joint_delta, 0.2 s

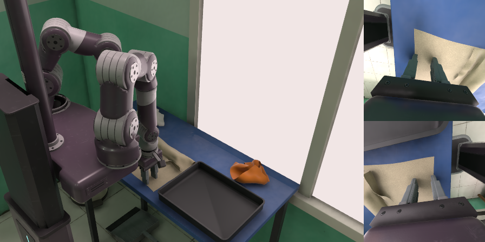R joints -26 13 87 81 -140 0 76, 257 -94 17, 0 0 -100, -100 0 0, 35. L joints -36 23 75 82 -120 0 67, 263 40 15, 0 0 -100, 100 1 0, 35. Torso joints 794. Base. Camera -444 -913 1041, 60 56 -58, 69 -72 1

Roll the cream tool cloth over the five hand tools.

R501503499498500500499500 B500500500
